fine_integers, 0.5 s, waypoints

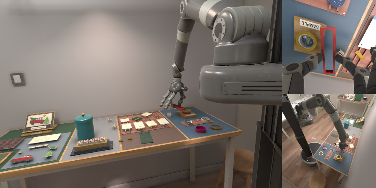R 339 -565 97, 7 -7 -100, 71 71 0, 32, tips 0 -29 176, 30 110 168, 0 26 178, -30 112 167. Base. Camera 159 572 433, 37 -91 -21, -93 -36 -7
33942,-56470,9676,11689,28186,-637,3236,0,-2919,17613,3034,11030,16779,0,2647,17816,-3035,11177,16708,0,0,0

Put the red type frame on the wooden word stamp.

44558,-39438,10251,5667,29999,-183,1740,0,-2678,17545,3034,11093,16783,0,2217,17683,-3034,11141,16732,16,0,1
